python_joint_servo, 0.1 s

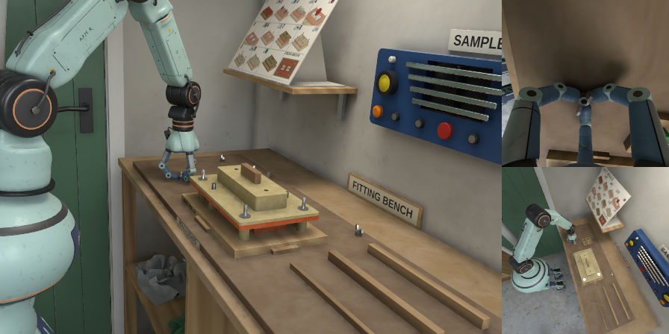R joints -29 35 109 -7 31 53, 399 230 17, 0 0 -100, 95 -32 0, 16, tips 0 -17 132, 13 8 132, -13 8 132. Torso joints 291. Base. Camera -24 -1071 475, 43 86 -29, 90 -43 6
arm.servo_j([-0.504, 0.604, 1.905, -0.119, 0.534, 0.931])
arm.gripper.move(0.016)
arm.move_thumb(0.000, -0.017, 0.132)
arm.move_index(0.013, 0.008, 0.132)
arm.move_middle(-0.013, 0.008, 0.132)
torso.move(0.291)
base.move(0.000, 0.000, 0.000)

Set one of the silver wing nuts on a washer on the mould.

arm.gripper.move(0.012)
arm.move_index(0.010, 0.006, 0.132)
arm.move_middle(-0.012, 0.007, 0.133)
